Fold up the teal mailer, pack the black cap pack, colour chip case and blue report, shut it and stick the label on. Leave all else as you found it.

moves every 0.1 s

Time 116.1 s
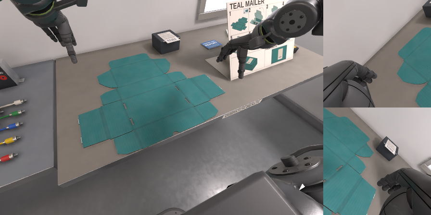C549 R551571354500600500460500592080t513490603i518589604m503590605r489590602l476588586e603510273 L437554347499600500540500408081t513510603i518411604m503410605r489410602l476412586e407506260

R500499499 L499499498
R499497499 L499497499
R499492498e500493501 L500492499e500494501
R499485498e500485501 L500485499e500486501
R500477498e500477501 L500477498e500478501
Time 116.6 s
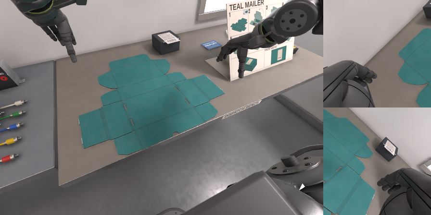C549 R551571353500600500460500592080t513490603i518589604m503590605r489590602l476588586e603510273 L437553347499600500540500408081t513510603i518411604m503410605r489410602l476412586e407506260

R500470498e500474500 L499471498e501474500
R500467499e500474500 L499468498e501473500
R500469499e500474501 L499470498e501474500
R500473499e500475501 L500473498e500475501
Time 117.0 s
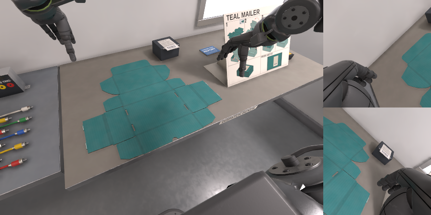C549 R551569354500600500460500592080t513490603i518589604m503590605r489590602l476588586e603510273 L437552347499600500540500408081t513510603i518411604m503410605r489410602l476412586e407506260

R499474499e500475501 L500474499e500475501
R499474498e500475501 L500474499e500475501
R499473498e500474501 L499473499e501474501
R500474498e500474501 L499474498e500474501
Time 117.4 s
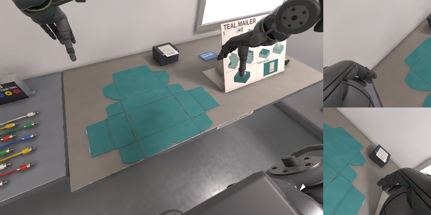C549 R551569353500600500460500592080t513490603i518589604m503590605r489590602l476588586e603510272 L437552347499600500540500408081t513510603i518411604m503410605r489410602l476412586e407506260

R500473499e500474501 L499473498e500474501
R500473499e500474501 L500473498e500475501
R499474499e499474501 L500474499e500475501
R499477498e499474502 L499477499e500476501
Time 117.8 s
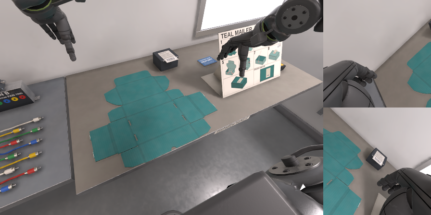C549 R551569354500600500460500592080t513490603i518589604m503590605r489590602l476588586e603510272 L437552347499600500540500408081t513510603i518411604m503410605r489410602l476412586e407506260

R499482498e499476503 L499483498e499478501
R500489498 L499490498
hold
hold
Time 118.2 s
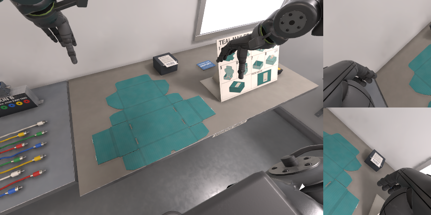C549 R551571353500600500460500592080t513490603i518589604m503590605r489590602l476588586e603510273 L437554347499600500540500408081t513510603i518411604m503410605r489410602l476412586e407506260

hold
hold
hold
B499498500
B497489501
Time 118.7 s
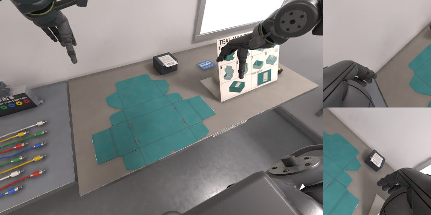C549 R551571353500600500460500592080t513490603i518589604m503590605r489590602l476588586e603510273 L437554347499600500540500408081t513510603i518411604m503410605r489410602l476412586e407506260

B493477502
B489465503
B485455504
B483447505
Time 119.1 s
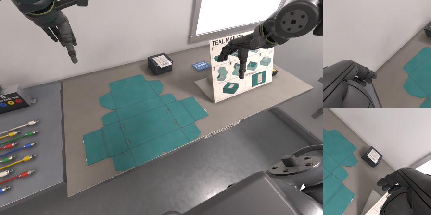C549 R551571353501600500460500592080t513490603i518589604m503590605r489590602l476588586e607510273 L438554347500600500540500408081t513510603i518411604m503410605r489410602l476412586e411506260

B482444505
B482444505
B483448504
B486455504
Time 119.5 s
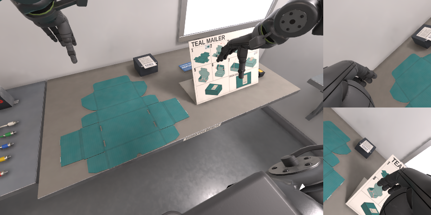C549 R550571354500600500460500592080t513490603i518589604m503590605r489590602l476588586e602510273 L437553347499600500540500408081t513510603i518411604m503410605r489410602l476412586e406506260

B489464503
B493476502
B496489501
hold
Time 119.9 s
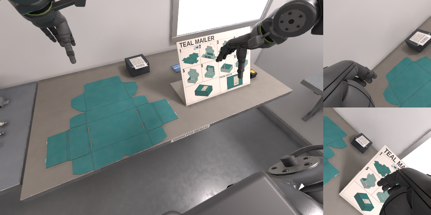C549 R550571353500600500460500591080t513490603i518589604m503590605r489590602l476588586e600509273 L436553347499600500540500408081t513510603i518411604m503410605r489410602l476412586e404506259

hold
hold
hold
hold
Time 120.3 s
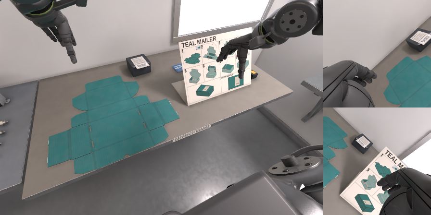C549 R551571354500600500460500592080t513490603i518589604m503590605r489590602l476588586e603510273 L437554347500600500540500408081t513510603i518411604m503410605r489410602l476412586e407506260

hold
hold
hold
hold
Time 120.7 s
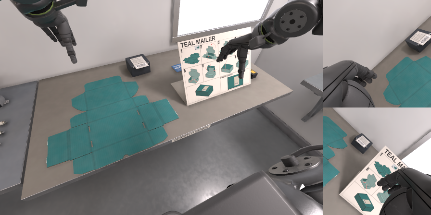C549 R551571353500600500460500592080t513490603i518589604m503590605r489590602l476588586e603510273 L437554347499600500540500408081t513510603i518411604m503410605r489410602l476412586e406506260

hold
hold
hold
R501501499
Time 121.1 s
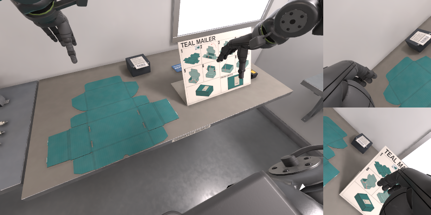C549 R551571353500600500460500592080t513490603i518589604m503590605r489590602l476588586e603510273 L437554347499600500540500408081t513510603i518411604m503410605r489410602l476412586e406506260

R505505500500502502500e507511502
R511513503499503505500e516525504
R515524506498505508500e523541507
R513537509496504510500e526555513
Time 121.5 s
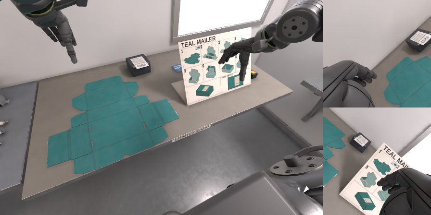C549 R553574354496600499462499592080t513490603i518589604m503590605r489590602l476588586e608517273 L437554347499600500540500408081t513510603i518411604m503410605r489410602l476412586e407506260

R504550510494503510500e523568522
R487560511493499509500e515577534
R465566512492495507500e504580545
R443566511493490504500e489575556
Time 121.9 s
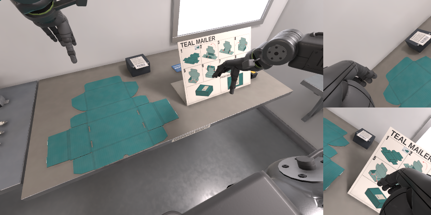C549 R551594359483598491463502593080t513490603i518589604m503590605r489590602l476588586e613542283 L437553347499600500540500408081t513510603i518411604m503410605r489410602l476412586e406506260

R426560509495486500500e475568563
R417549506499483495500e462553565
R414536503503481492500e453537563
R419524501506480489500e448519559
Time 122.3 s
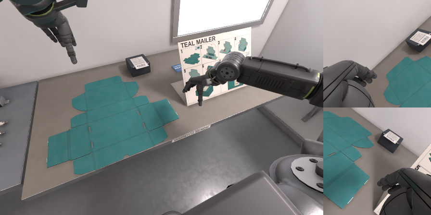C549 R525614362488598483446508584080t513490603i518589604m503590605r489590602l476588586e603562304 L437554347499600500540500408081t513510603i518411604m503410605r489410602l476412586e406506260

R431515500508482488500e449507550
R446508499509485489500e457499538
R463503499508490492500e467497526
R479500498505494495500
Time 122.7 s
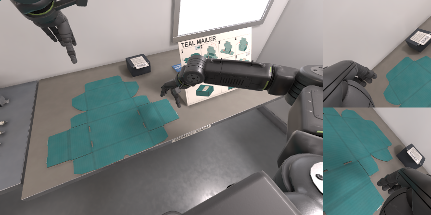C549 R505618362504600491432509573080t513490603i518589604m503590605r489590602l476588586e588563319 L437554347499600500540500408081t513510603i518411604m503410605r489410602l476412586e407506260

hold
R498499499
hold
hold
hold
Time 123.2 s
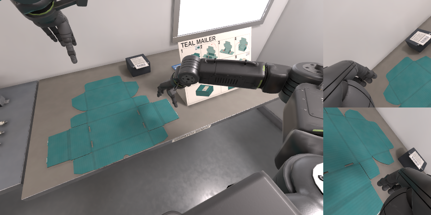C549 R503618363506600493431509572080t513490603i518589604m503590605r489590602l476588586e586563320 L437554347499600500540500408081t513510603i518411604m503410605r489410602l476412586e407506260

hold
hold
R499498497
hold
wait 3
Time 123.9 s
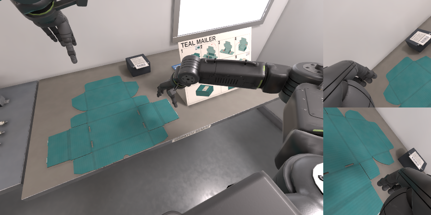C549 R503618362506600493431509572080t513490603i518589604m503590605r489590602l476588586e586563320 L437554347499600500540500408081t513510603i518411604m503410605r489410602l476412586e407506260

L498502499500501500500
L494509501499503499500
L487522503498507497500e481524506
L478537506498510495500e469540508
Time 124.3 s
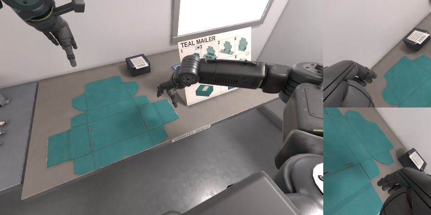C549 R502618362506600493431509572080t513490603i518589604m503590605r489590602l476588586e585563320 L435558348501600498535498406081t513510603i518411604m503410605r489410602l476412586e404509261

L468552506498513493500e459556506
L458566504498514493500e456567501
L449577498498514494500e455575492
L441585491499512497500e457581482
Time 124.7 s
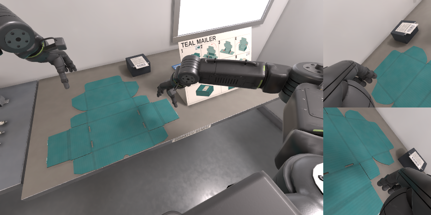C549 R503618362506600493431509572080t513490603i518589604m503590605r489590602l476588586e586563320 L421581349508599494519493402081t513510603i518411604m503410605r489410602l476412586e390530261

L435589482500510499500e462578473
L434589473500508502500e468572466
L438582466499506504500e476563461
L446569464499505506500e483549464
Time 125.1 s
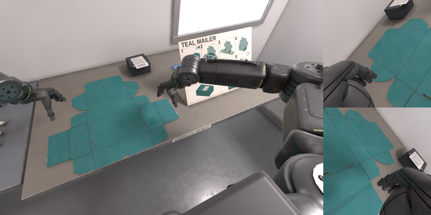C549 R503617362506600493431509572080t513490603i518589604m503590605r489590602l476588586e586563320 L399611341505600493509492401081t513510603i518411604m503410605r489410602l476412586e378555250

L458552468498503505500e489534470
L473533478499502504500e494520480
L487516488e498511492
hold
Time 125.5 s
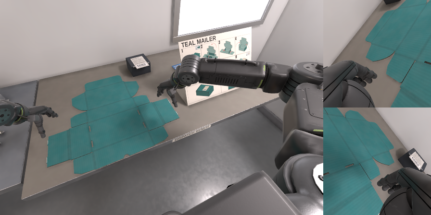C549 R503617362506600493431509572080t513490603i518589604m503590605r489590602l476588586e586563320 L389622334501600492507492401081t513510603i518411604m503410605r489410602l476412586e375564242

hold
hold
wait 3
L501499498
hold
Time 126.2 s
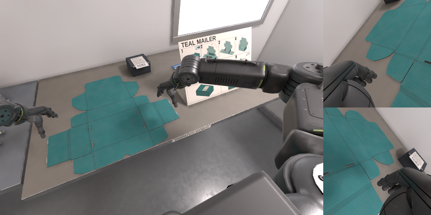C549 R503617362506600493431509572080t513490603i518589604m503590605r489590602l476588586e586563320 L389623334501600491507491401081t513510603i518411604m503410605r489410602l476412586e375565241

hold
hold
R498505505t500502501i500498501m500498500r500498500l500499501 L500503500t500498501i500502501m500502500r500502500l500501501
R495510511t500505501r500494500l500496502 L500507501t500495501r500506500l500504502
R493514515t500517504i500491503m500495501r500495500 L499510502t500483504i500509503m500505501
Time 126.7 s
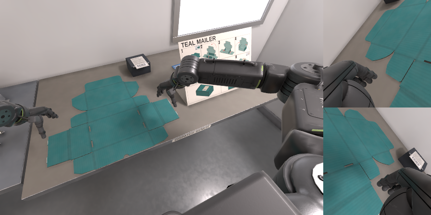C549 R502619364506600493431509572080t513492604i518588605m503588605r490588602l476586587e585563321 L389624334501600491507491401081t513508604i518412605m503412605r490412602l476414587e375565242

R493515516t500503501i500496501m500496500l500498501 L499511503t500497501i500504501m500504500l500502501
R493515516501500500500t500502500i500496500m500495500r500496500 L499511503t500498500i500504500m500505500r500504500
R493514516t500498498i500499499r500495500l500498501 L499511503t500502498i500501499r500505500l500502501
R493514516t500500499i500498499m500496500r500495500l500495502 L498511502t500500499i500502499m500505500r500505500l500505502
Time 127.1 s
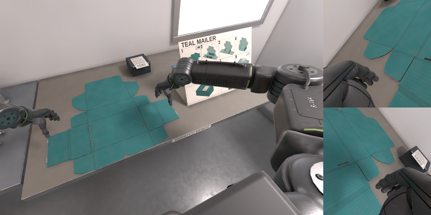C549 R499624370506600493431509572071t513498605i518582606m503583605r490582602l476584588e580566324 L389628335501600491507491401072t513502605i518418606m503417605r490418602l476416588e376567243

R493515516t500502499i500496500m500495500r500495500l500494503 L499511502t500498499i500504500m500505500r500505500l500506503
R493515516t500504500i500495500r500496500l500495502 L499511503t500496500i500505500m500505500r500504500l500505502
R493515516t500505500i500495500m500495500r500495500l501494502 L499511503t500495500i500505500m500505500r500505500l501506502
R493514516t500505500i500496500m500495500r500495500 L499511503t500495500i500504500m500505500r500504500
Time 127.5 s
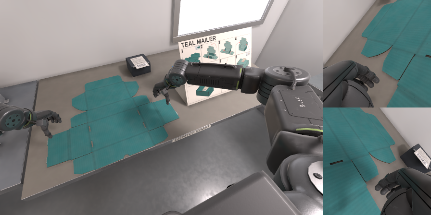C549 R497630376506600493431509572063t513501605i518576605m503578605r490576602l477577591e575569326 L388632337501600491507491401063t513499605i518424605m503423605r490424602l477423591e377569244

R493514516t500505500i500495500m500495500r500495500l500495501 L499511502t500495500i500505500m500505500r500505500l500505501
R492514516t500505500i500495500m500495500r500495500e480504507 L499510503t500495500i500505500m500505500r500504500
R493514516t500505500i500495500m500495500r500495500l500496500e480505506 L499511502t500495500i500505500m500505500r500505500l500504500
R493514515t500504500i500495500m500495500 L499511502t500496500i500505500m500505500r500504500
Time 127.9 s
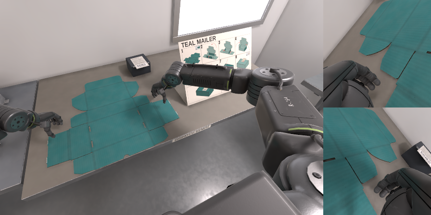C549 R494635382506600493431509572051t513507605i518571605m504572605r490570602l477572592e569571328 L388636338501600491507491401051t513493605i518429605m504429605r490429602l477428592e378571246

R495515512t500504500i500498500m500499500 L499512501t500496500i500502500m500501500l500502500
R497515508t501514498i500493499m500496499 L500513501t501486498i500507499m500504499
R499515503t500501500i500499500m500498500 L500514500t500499500i500501500m500501500
R500511499t500507500i500496500m500496500 L501510499t500494500i500504500m500503500
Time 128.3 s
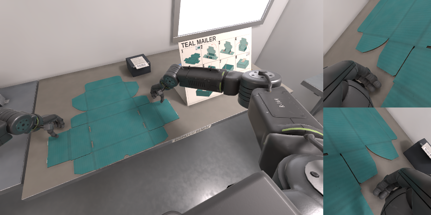C549 R493641385506600493431509572037t513516604i518565605m504568605r490568602l477570592e564574329 L387641338501600491507491401037t513484604i518435605m504433605r490432602l477430592e379573247

Rt499495500i500503500m500500501 Lt499505500i500498500m500499500
Rt500497500m500501500 Lt500503500i500498500m500499500
Rt500495500i500503500 Li500497500
hold
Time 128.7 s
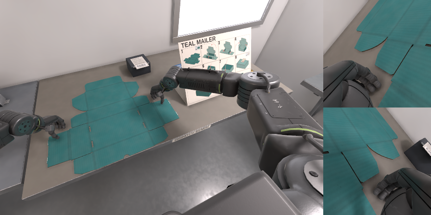C549 R492642386506600494431508572042t513512604i517567605m503567605r490568602l477570592e564574329 L387642339501600492507492401042t513488604i517434605m503433605r490432602l477430592e379574248

R501501498 Li500497501m500499501
R503500494i500502501 L502500494
R505499488m500501501 L505499488i500496501
R509499480 L509499481
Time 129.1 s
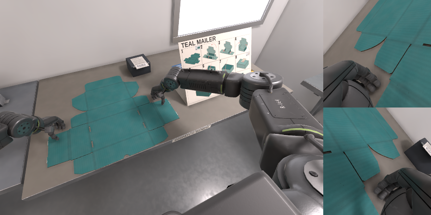C549 R493642384506600494431508572045t513511604i517570606m503568605r490568602l477570592e565574328 L388642337501600492507492401045t513488604i517431606m503432606r490432602l477430592e379574246

R512499472i501499500 L512499474i501499500
R515500466m500499500 L514500467i501501499
R517500460 L516500462i501502499e489494473
R518500458i500498500e528495488 L517500459499501500500m500501499
